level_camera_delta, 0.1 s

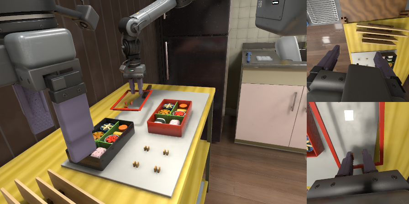R -106 329 867, 0 100 0, -97 0 23, 28. L -131 129 208, 0 100 0, -78 0 62, 94. Base. Camera 1279, -3 41 91, 100 8 0

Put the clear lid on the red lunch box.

R531475482500503499497 L500500500
